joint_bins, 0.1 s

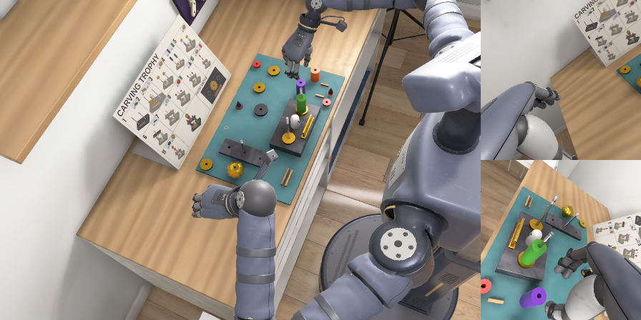R joints 49 68 -57 90 109 -66 -65, 494 -343 952, -1 1 -100, 28 96 0, 42, tips 15 19 124, 24 75 126, 6 75 125, -10 40 66, -21 39 59. L joints 73 63 -48 133 68 -98 60, 447 239 1162, 0 0 -100, -100 0 0, 96, tips 15 12 123, 21 -106 124, 4 -106 125, -13 -107 122, -28 -104 102. Torso joints 762. Base. Camera 151 502 2114, 30 -36 -88, -90 -41 -13

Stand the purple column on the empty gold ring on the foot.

124 127 128 126 127 133 129 111 128 128 128 128 128 128 128 128 128 128 128 128 128 128 128 128 128 128 128 128 128 128 255 128 128 128 128 128 128 128 128 128 128 128 128 128 128 128 128 128 128 128
